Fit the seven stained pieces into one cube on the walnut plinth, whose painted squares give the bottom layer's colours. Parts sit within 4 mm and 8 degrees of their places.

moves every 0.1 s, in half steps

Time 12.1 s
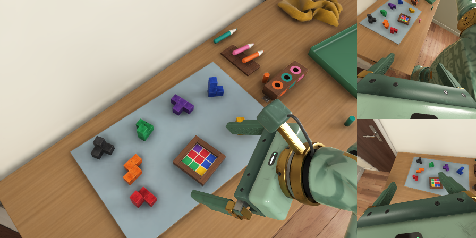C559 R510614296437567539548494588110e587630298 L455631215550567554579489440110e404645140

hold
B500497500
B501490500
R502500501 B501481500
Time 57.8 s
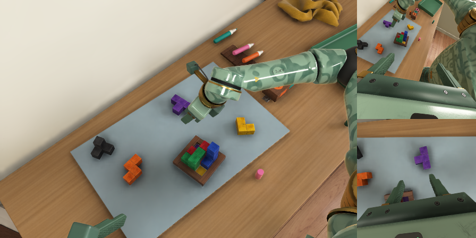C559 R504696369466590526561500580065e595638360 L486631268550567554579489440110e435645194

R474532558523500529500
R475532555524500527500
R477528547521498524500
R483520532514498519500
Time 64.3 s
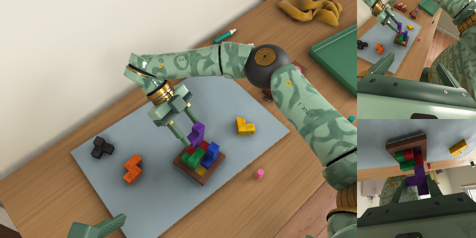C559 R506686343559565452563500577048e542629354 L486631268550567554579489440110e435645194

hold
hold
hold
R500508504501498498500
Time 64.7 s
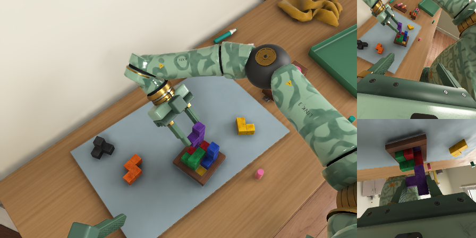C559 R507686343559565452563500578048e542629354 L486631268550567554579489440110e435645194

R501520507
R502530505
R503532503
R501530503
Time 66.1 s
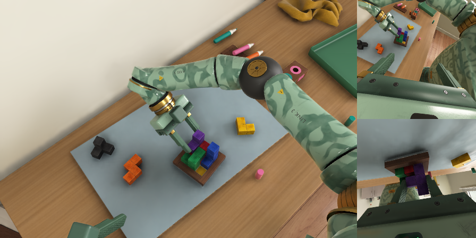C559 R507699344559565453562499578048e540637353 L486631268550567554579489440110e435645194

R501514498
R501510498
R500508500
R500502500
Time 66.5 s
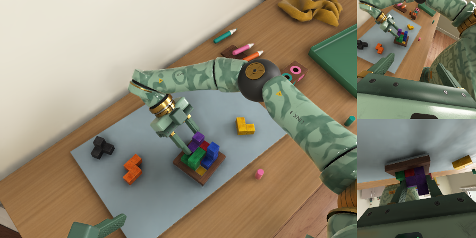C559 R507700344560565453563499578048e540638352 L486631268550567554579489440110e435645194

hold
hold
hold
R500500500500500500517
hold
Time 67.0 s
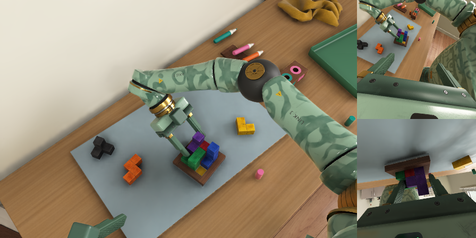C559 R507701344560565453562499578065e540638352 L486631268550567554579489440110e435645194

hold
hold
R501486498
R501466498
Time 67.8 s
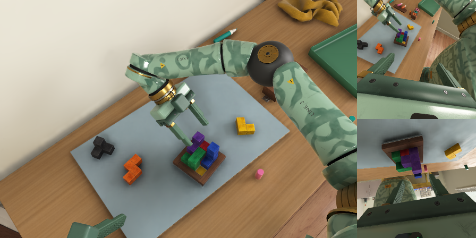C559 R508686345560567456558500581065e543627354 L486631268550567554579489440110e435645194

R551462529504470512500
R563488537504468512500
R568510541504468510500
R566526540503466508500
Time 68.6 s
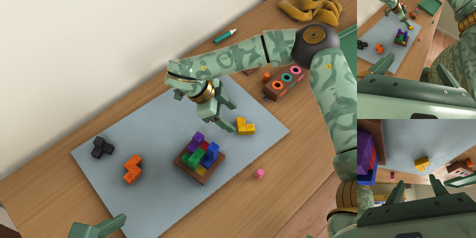C559 R535693362564576492511501599065e566622361 L486631268550567554579489440110e435645194

R541556526504470502500
R532548517503474499500
R520532510502482501500
R509516504
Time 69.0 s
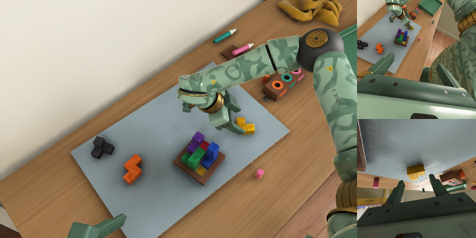C559 R540703365564577504494500600065e570626362 L486631268550567554579489440110e435645194

hold
hold
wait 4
R508516501
R514532503499500497500
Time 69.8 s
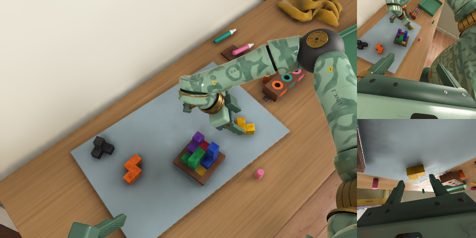C559 R541704365564577504494499600065e570627362 L486631268550567554579489440110e435645194

R514534503
R511526500500500500500
R507514499
hold
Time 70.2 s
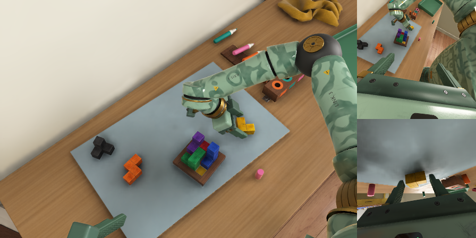C559 R543710366565576504494500600065e570630362 L486631268550567554579489440110e435645194

hold
hold
hold
R500498500500500500481
hold
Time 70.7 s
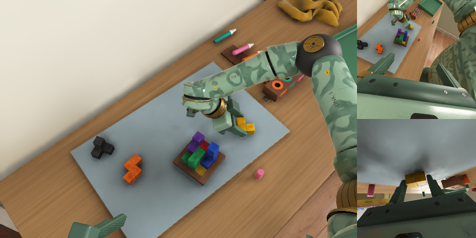C559 R543710366565576504494500600048e570630362 L486631268550567554579489440110e435645194

hold
hold
R501492498
R501478498
R493460501
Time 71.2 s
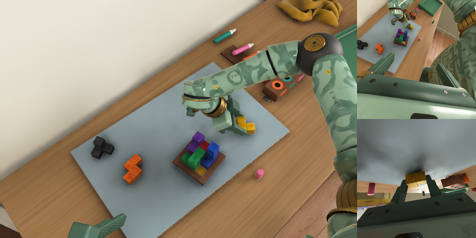C559 R543709366565576504494500600048e571629362 L486631268550567554579489440110e435645194

R481446505
R478452506
R488474504
hold
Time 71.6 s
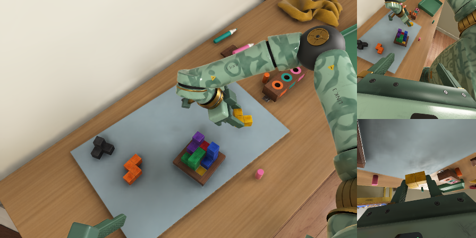C559 R540699367564576504494500600048e569624362 L486631268550567554579489440110e435645194

hold
hold
hold
R488496504505502515500
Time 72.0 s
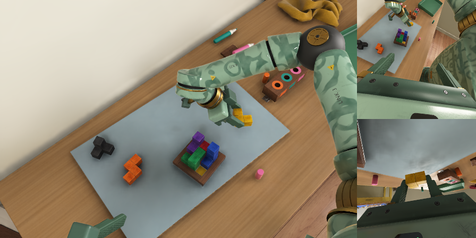C559 R539699367564577504495499600048e569624362 L486631268550567554579489440110e435645194

R475492507508504527500
R470490509510504534500
R468492511510504534500
R465494512509506536500
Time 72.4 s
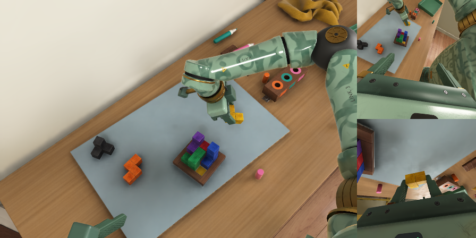C559 R532698369543590508499492600048e577625362 L486631268550567554579489440110e435645194

R463496511509506536500
R463496511510506534500
R463496511508506533500
R462498513507506535500
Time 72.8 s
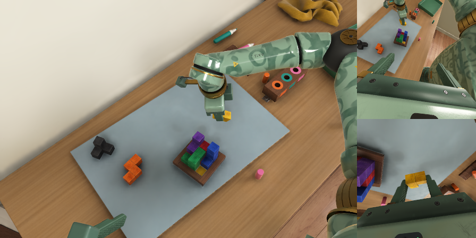C559 R524697371519597512506486599048e584627362 L486631268550567554579489440110e435645194

R461498512507506535500
R461498512507504535500
R461498512506506537500
R461500512505506536500
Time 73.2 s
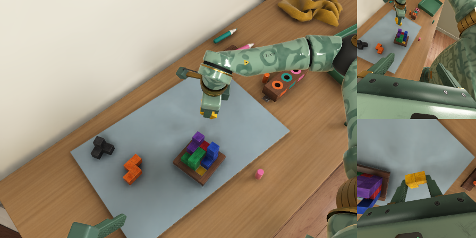C559 R515697374494598516515485598048e590630361 L486631268550567554579489440110e435645194

R462502513505506536500
R462502513505506536500
R461502510505504536500
R463502511505504536500
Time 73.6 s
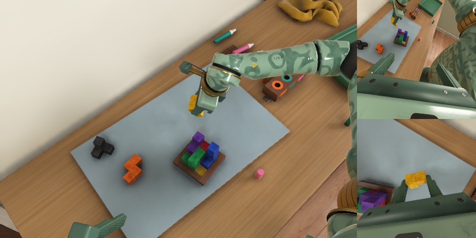C559 R507698376469593520522487597048e595633360 L486631268550567554579489440110e435645194

R463504511503506536500
R465506512503506536500
R465508512503504536500
R466508510503504536500
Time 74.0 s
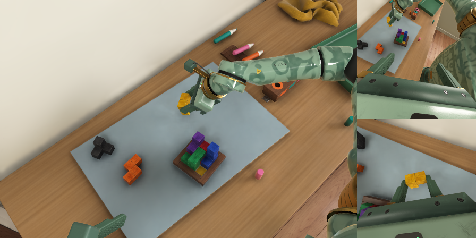C559 R499699379447582523529492595048e598636360 L486631268550567554579489440110e435645194

R468510509502504538500
R472514510502504538500
R475514509503504536500
R486510503502502522500
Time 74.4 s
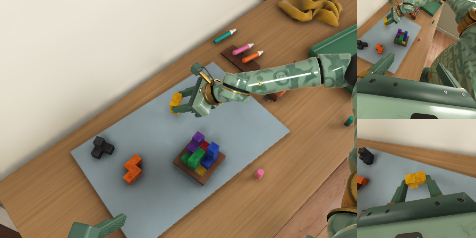C559 R493702381429566525533499595048e600639359 L486631268550567554579489440110e435645194

hold
hold
hold
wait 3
R501508498500498500500
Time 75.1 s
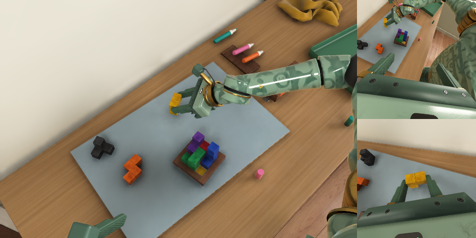C559 R493702381428565525533499595048e600640359 L486631268550567554579489440110e435645194

R501516498
R500518500499498502500
R500512500
R502506501
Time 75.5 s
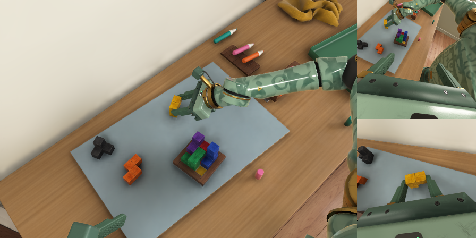C559 R493705381427564524531500595048e600641359 L486631268550567554579489440110e435645194

R502500501
hold
hold
R500500500501500498517
hold
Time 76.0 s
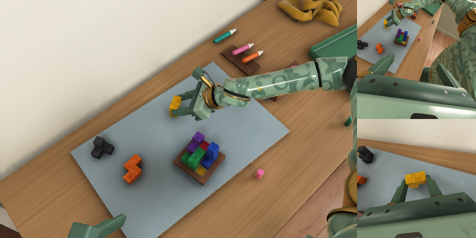C559 R493706380427564524531500595054e599641359 L486631268550567554579489440110e435645194

hold
hold
R506488496
R514468493499500502500
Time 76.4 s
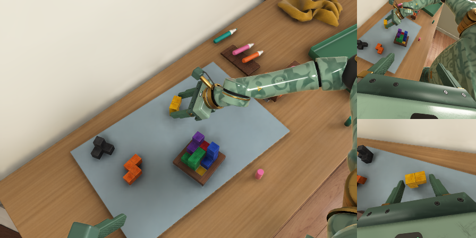C559 R493705380428565524531500595065e600641359 L486631268550567554579489440110e435645194

R518458492503496497500
R515462495509490489500
R509472495512484481500
R504482495514478477500
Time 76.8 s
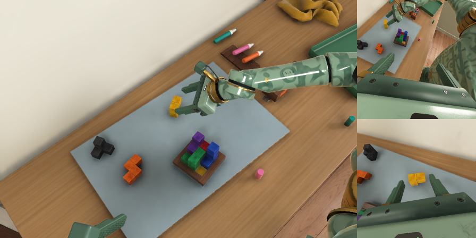C559 R496698379431568523525492597065e603637358 L486631268550567554579489440110e435645194

R502488496514476476500
R501490498514476476500
R499492497514474476500
R498492499514474476500
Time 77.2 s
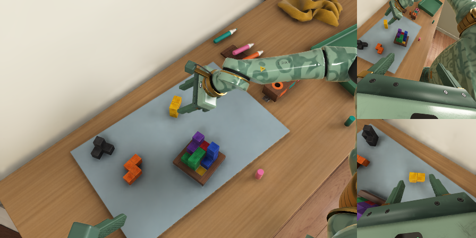C559 R496696379440578519504479598065e600636359 L486631268550567554579489440110e435645194

R498492499514474476500
R496492498512472477500
R494494498510472476500
R494494498512472477500e462484508
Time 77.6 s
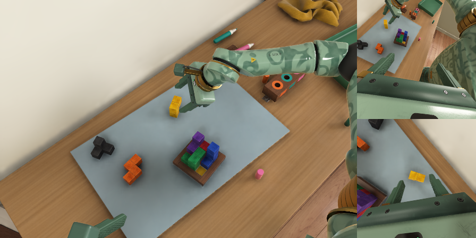C559 R496694379451586515481472594065e594634361 L486631268550567554579489440110e435645194

R494496498509470478500
R496496500509470478500
R494500500506470479500
R492500499506470479500
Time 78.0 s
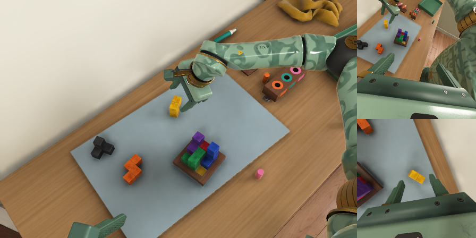C559 R495694379461591512459471586065e586631362 L486631268550567554579489440110e435645194

R494502498506470479500
R494502498505468478500
R494504498504468480500
R494504500501468481500
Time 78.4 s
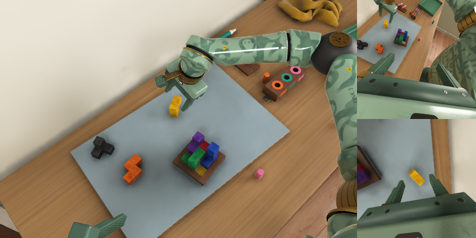C559 R493694379474596508436476573065e578629362 L486631268550567554579489440110e435645194

R496506498501468481500
R496508498501468481500
R496508498499468480500
R498508499499468480500
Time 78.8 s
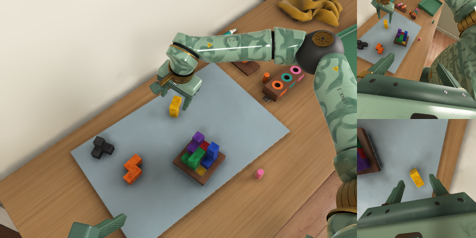C559 R492696379488599503416488553065e569628362 L486631268550567554579489440110e435645194

R499508497497468481500
R499510497496468483500
R499508497496474488500
R501504498499486493500
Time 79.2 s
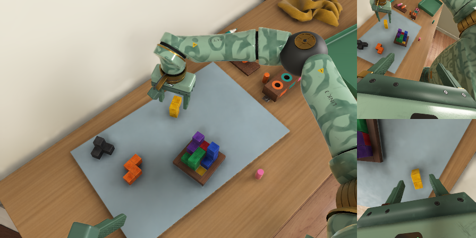C559 R492698378499600500406500533065e561627360 L486631268550567554579489440110e435645194

hold
hold
hold
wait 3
R501508503500502500476
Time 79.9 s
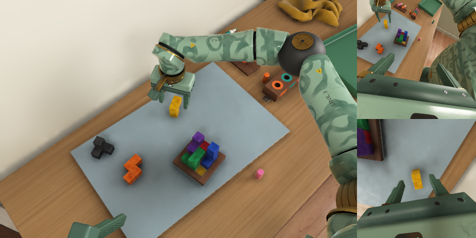C559 R492699378500600500405501531065e560627360 L486631268550567554579489440110e435645194

R502518505502502501500
R501520503
R500514500
R501506498
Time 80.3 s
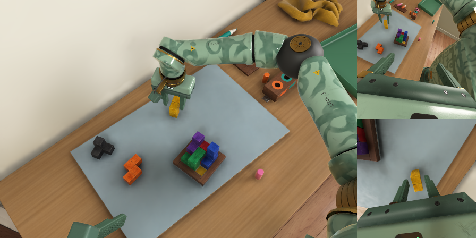C559 R492702379500600500405500532041e560629360 L486631268550567554579489440110e435645194

hold
hold
hold
hold
R500500500500500500481
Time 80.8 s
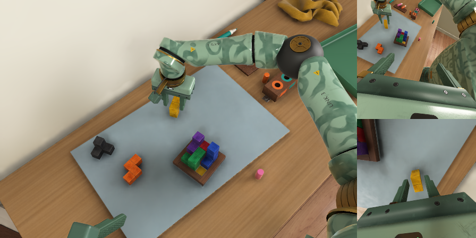C559 R492703379500600500405500532041e560629360 L486631268550567554579489440110e435645194

hold
hold
hold
R501490498
R501476498
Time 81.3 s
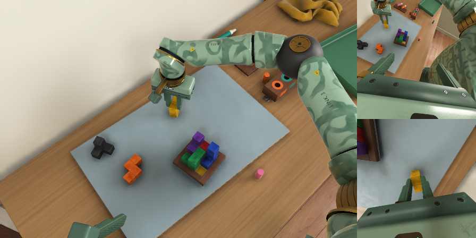C559 R492702379500600500405500532024e560629360 L486631268550567554579489440110e435645194

R503460493
R509446478
R510452476
R507474488
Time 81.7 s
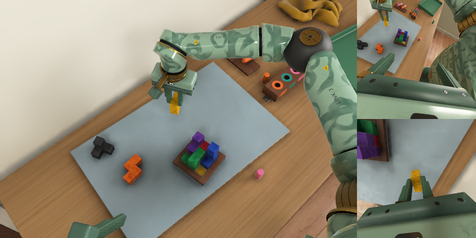C559 R493693376500600501405500532024e563624361 L486631268550567554579489440110e435645194

R503494497
hold
hold
hold
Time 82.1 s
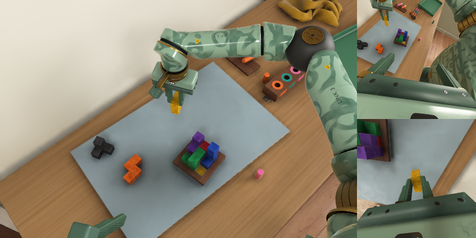C559 R493692375500600500405500532024e563624361 L486631268550567554579489440110e435645194

R508462481500506500500
R514426460500514500500
R522412440500518500500
R530422426500518500500
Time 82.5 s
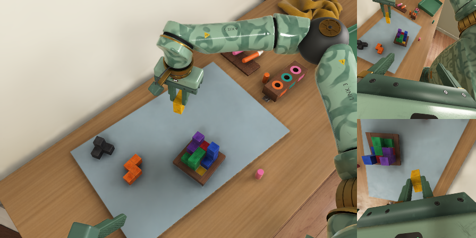C559 R497678366500600501409500541024e568618361 L486631268550567554579489440110e435645194

R535440415500518500500
R537458405498518499500e534476497
R540480397498518499500e527486498
R540502397499518497500e519500501
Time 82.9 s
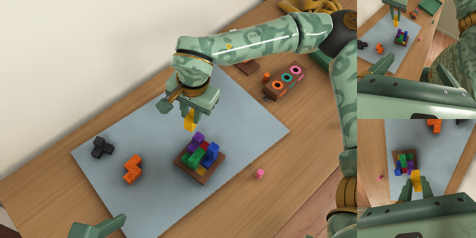C559 R503671349499600501414499551024e575614360 L486631268550567554579489440110e435645194

R539530404499518497500
R534550417500516500500
R525556439498514499500
R516548461498510499500
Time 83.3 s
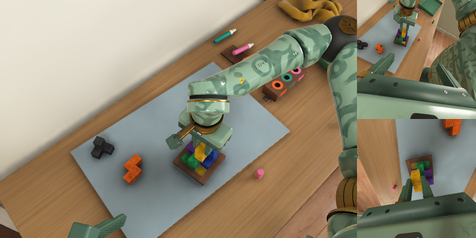C559 R510681331500600501421500562024e576618361 L486631268550567554579489440110e435645194

R508528481
R503508493
hold
hold
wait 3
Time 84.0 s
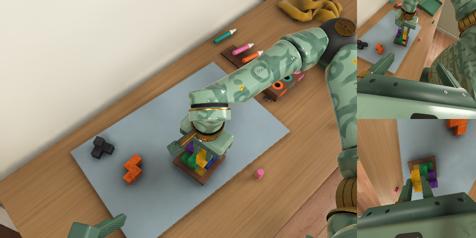C559 R511683330500600501422500563024e575619361 L486631268550567554579489440110e435645194

R501510498
R500522496499502502500
R500530496
R501532498
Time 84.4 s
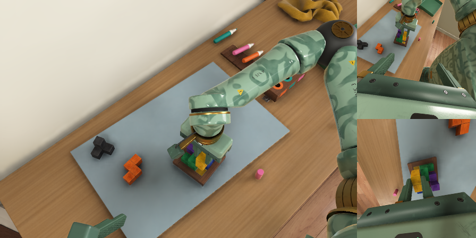C559 R511687329500600500422499563024e575621362 L486631268550567554579489440110e435645194

R500530500
R502526501
R501524503
R501520503
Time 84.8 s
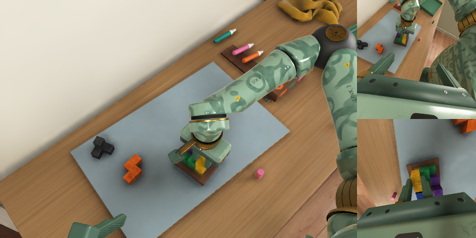C559 R511693329500600500422499563024e574624362 L486631268550567554579489440110e435645194

R501512503
hold
hold
hold
hold
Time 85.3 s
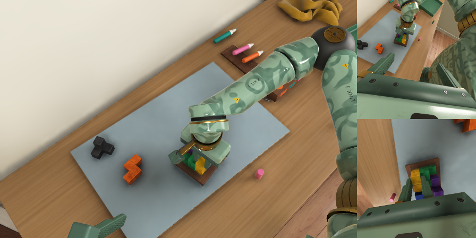C559 R511695330500600500422499563024e575625362 L486631268550567554579489440110e435645194

R500504500
R500508500
R501508498
R501506498
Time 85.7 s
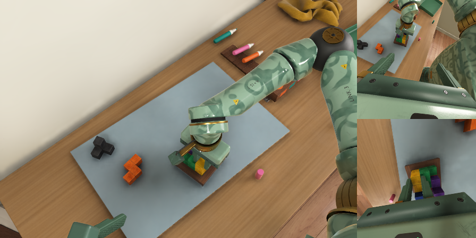C559 R511697330500600500422499563024e574626362 L486631268550567554579489440110e435645194

hold
hold
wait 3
R500498500500500500506
hold
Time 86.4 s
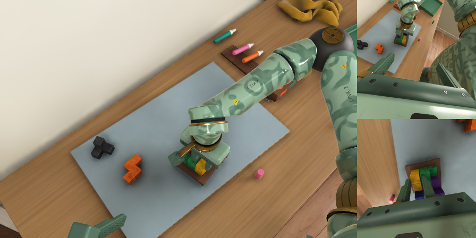C559 R511697330500600500422499563030e574626362 L486631268550567554579489440110e435645194

hold
hold
R500490500
R496472500500504500500
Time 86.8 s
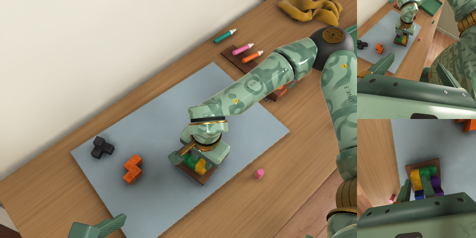C559 R510696330500600500423500563030e574626362 L486631268550567554579489440110e435645194

R481462503501514503500
R460462507501524507500
R445470512503532510500
R436478513503534510500
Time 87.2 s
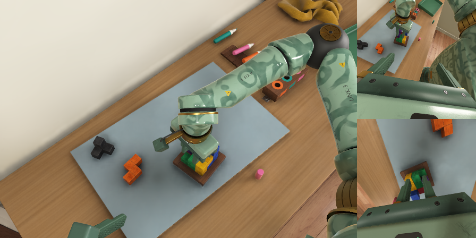C559 R501688332495600502436495577030e571623362 L486631268550567554579489440110e435645194

R434488514501534509500
R431494515501534509500
R430496517502534512500
R429498516502534512500
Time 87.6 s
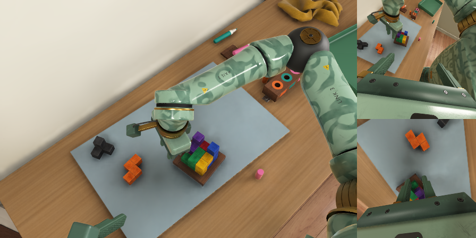C559 R487687335489599505458491590030e561624360 L486631268550567554579489440110e435645194

R429502514499534513500
R429504516499534513500
R430508517499534513500
R430508517497534512500
